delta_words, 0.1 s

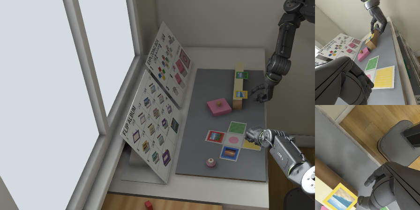R 320 1065 1315, -82 55 17, 54 84 -11, 13, tips 12 21 104, 13 58 106, 6 37 62, -8 34 56, -18 33 50. L 275 1070 1036, -9 97 23, 27 25 -93, 0, tips 17 -37 67, 14 -40 105, 5 -37 63, -9 -34 55, -19 -32 50. Base. Camera 1901, -6 63 77, 100 10 0

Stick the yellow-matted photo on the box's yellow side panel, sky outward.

R right 0 tipaway 0 open 1t500500500i500500500m500500499r500500500l500500500 L right 19 down 4 away 5 tipaway 8 ccw 6 tipleft 2t501500501i499499500m500500500r500501501l500500501 B500500500
